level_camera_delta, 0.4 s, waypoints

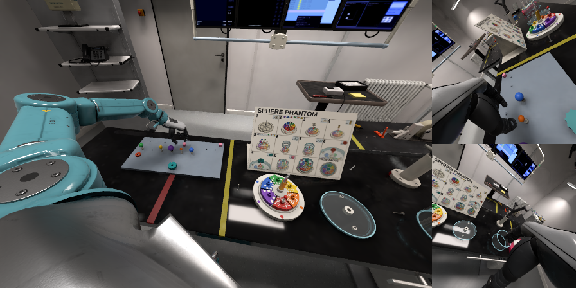R 474 144 -68, 0 100 0, 63 0 77, 96, tips 15 -12 123, 21 106 124, 4 106 125. L -180 478 557, 0 100 0, -93 -1 -37, 17, tips 15 -24 124, 15 -69 125, 6 -44 74. Base. Head 39 42. Camera 571, 0 67 74, 100 0 0

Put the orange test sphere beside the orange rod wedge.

R500500499 L489501508501499501501t500499500i501501500m500500500 B500500500
